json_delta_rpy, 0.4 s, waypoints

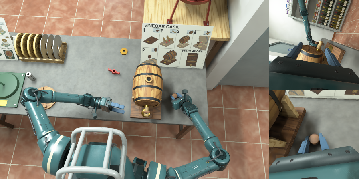R 581 -238 28, 55 43 -71, 62 -78 1, 32. L 372 37 146, 2 -100 -1, -4 1 -100, 78. Base. Camera 59 -128 1377, 34 10 -93, 28 -96 0

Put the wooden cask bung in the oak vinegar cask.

{"right": {"position": {"x": 0.0, "y": 0.0, "z": 24.9}, "grip": 0.00}, "base": {"forward": 0.0, "left": -0.1, "turn_left": 0.0}}
